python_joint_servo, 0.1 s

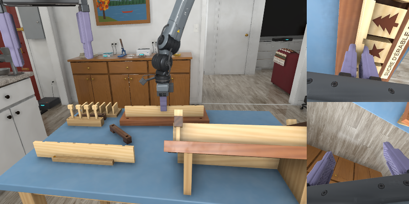R joints 124 -7 -122 117 -44 16 -149, 317 47 1227, 0 0 -100, 0 100 0, 94. L joints -17 82 -84 109 12 -27 141, -22 442 912, 0 1 -100, -84 54 0, 11. Torso joints 765. Base. Camera 680 42 1263, -83 41 -37, 46 89 -5
right.servo_j([2.157, -0.127, -2.127, 2.033, -0.770, 0.272, -2.609])
right.gripper.move(0.094)
left.servo_j([-0.288, 1.431, -1.465, 1.908, 0.208, -0.470, 2.462])
left.gripper.move(0.011)
torso.move(0.765)
base.move(0.000, 0.000, 0.000)

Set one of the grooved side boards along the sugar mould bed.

left.servo_j([-0.288, 1.429, -1.465, 1.905, 0.206, -0.469, 2.463])
left.gripper.move(0.023)
